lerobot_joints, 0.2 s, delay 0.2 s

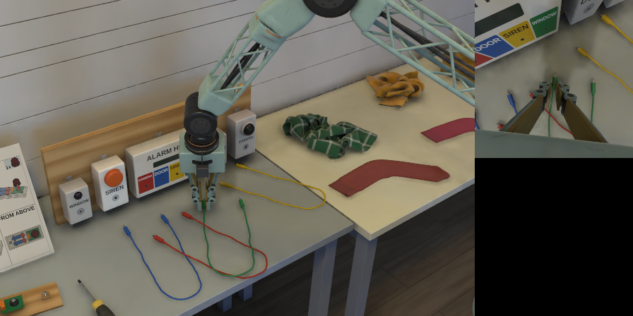R joints 55 57 89 -22 31 87, 495 -765 25, -11 -17 -98, -83 55 0, 10. Torso joints 203. Camera 1257 413 1127, -50 -66 -56, -80 59 1
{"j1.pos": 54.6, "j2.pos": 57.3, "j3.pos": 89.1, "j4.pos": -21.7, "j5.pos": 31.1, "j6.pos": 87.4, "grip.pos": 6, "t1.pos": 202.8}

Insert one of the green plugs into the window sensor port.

{"j1.pos": 53.7, "j2.pos": 54.8, "j3.pos": 87.7, "j4.pos": -19.3, "j5.pos": 33.8, "j6.pos": 78.5, "grip.pos": 0, "t1.pos": 202.8}
